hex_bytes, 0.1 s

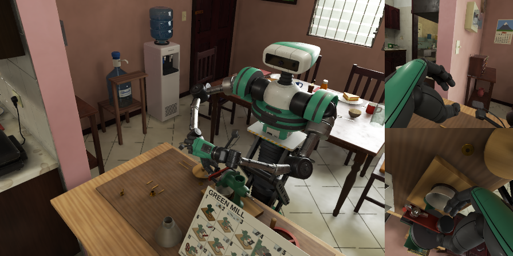R 151 887 1063, 59 -5 -80, 9 100 1, 39, tips 15 20 124, 23 74 125, 7 74 124, -10 40 59, -21 39 53. L 30 704 1017, -38 52 77, 85 52 7, 30, tips 15 -24 125, 23 -69 126, 6 -70 126, -10 -40 66, -21 -39 60. Base. Camera 1026, 2 52 85, 100 -4 0

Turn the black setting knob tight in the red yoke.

8008008007F87FD57696E800800800800800800800800800801804816800800800800800800800800800B02800800800800800800800800800800800800800800800800800800
